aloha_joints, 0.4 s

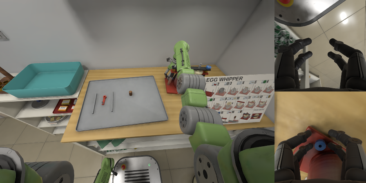R joints 12 64 17 19 44 -123 94, 704 -329 894, 3 1 -100, 45 -89 0, 38, tips 18 -27 147, 18 27 147, -18 27 147, -18 -27 146. L joints -2 -18 -12 73 146 58 147, 130 255 371, -9 24 -97, -83 51 21, 40, tips 18 28 147, 18 -28 147, -18 -28 147, -18 28 147. Torso joints 601. Base. Camera 109 -6 1443, 64 -4 -77, -7 -100 0
[-0.035, -0.316, -0.214, 1.267, 2.556, 1.013, 2.561, 0.32, 0.018, 0.028, 0.147, 0.018, -0.028, 0.147, -0.018, -0.028, 0.147, -0.018, 0.028, 0.147, 0.216, 1.124, 0.302, 0.328, 0.760, -2.141, 1.634, 0.30, 0.018, -0.027, 0.147, 0.018, 0.027, 0.147, -0.018, 0.027, 0.147, -0.018, -0.027, 0.146, 0.601, 0.000, 0.000, 0.000]

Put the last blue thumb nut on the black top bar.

[-0.035, -0.316, -0.214, 1.267, 2.556, 1.014, 2.561, 0.31, 0.018, 0.028, 0.147, 0.018, -0.028, 0.147, -0.018, -0.028, 0.147, -0.018, 0.028, 0.147, 0.216, 1.124, 0.300, 0.328, 0.760, -2.139, 1.633, 0.19, 0.018, -0.019, 0.147, 0.018, 0.020, 0.147, -0.018, 0.020, 0.147, -0.018, -0.020, 0.146, 0.601, 0.000, 0.000, 0.000]
